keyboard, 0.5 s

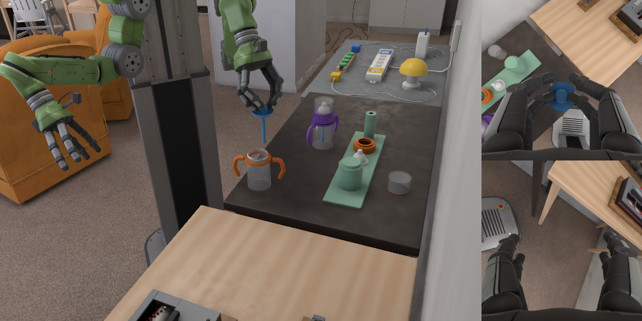R -438 528 904, 49 82 -31, 4 -37 -93, 126, tips 18 -74 147, 18 74 147, -18 74 147, -18 -74 147. L 29 439 960, 21 84 -50, -93 1 -37, 18, tips 18 17 147, 18 -17 146, -18 -18 147, -18 18 147. Base. Camera 1516, -4 53 85, 100 7 0

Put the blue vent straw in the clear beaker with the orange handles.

L> a16 f91 s1 k1 e1 middle 0 0 -1 ring 0 0 -1
